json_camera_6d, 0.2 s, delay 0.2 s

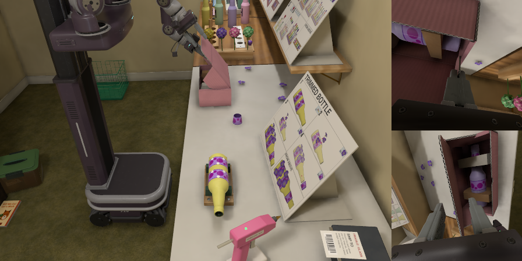R 16 -392 1454, 63 65 44, -78 50 37, 45. L 55 -363 1623, 80 51 33, 0 -55 84, 2. Base. Camera 777, -5 -82 -57
{"right": {"position": [0.016, -0.392, 1.454], "rotation": [-0.021, 0.573, -0.819, -0.779, 0.504, 0.373], "gripper": 0.045}, "left": {"position": [0.055, -0.363, 1.623], "rotation": [-0.604, 0.668, 0.436, 0.000, -0.547, 0.837], "gripper": 0.002}, "base": [0.000, 0.000, 0.000]}

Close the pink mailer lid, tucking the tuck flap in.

{"right": {"position": [0.036, -0.373, 1.469], "rotation": [-0.021, 0.573, -0.819, -0.772, 0.512, 0.377], "gripper": 0.045}, "left": {"position": [0.055, -0.363, 1.623], "rotation": [-0.600, 0.673, 0.433, 0.001, -0.541, 0.841], "gripper": 0.000}, "base": [0.000, 0.000, 0.000]}
